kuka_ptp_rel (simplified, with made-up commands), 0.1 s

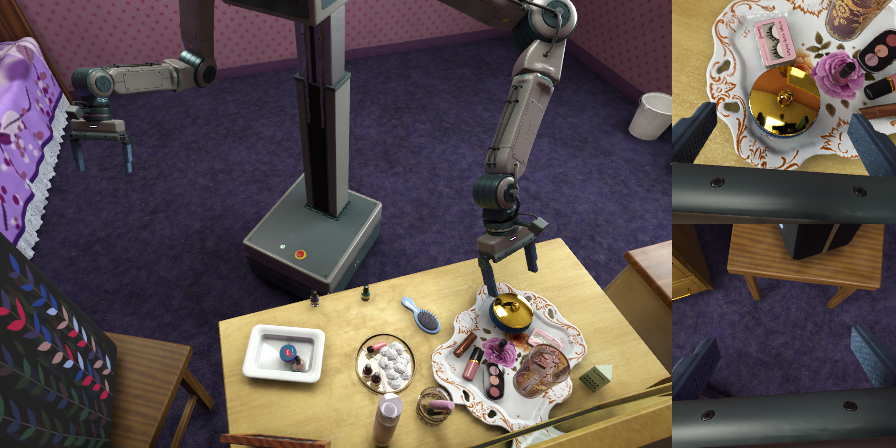R joints 8 8 106 20 -85 153, 585 -244 942, 48 20 -85, 51 -86 8, 110. L joints -33 71 86 30 -44 84, 364 775 885, 27 50 -82, 87 -50 -2, 110. Torso joints 888. Camera 972 683 1655, -55 -32 -77, -49 87 -1

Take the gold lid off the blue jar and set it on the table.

; hold
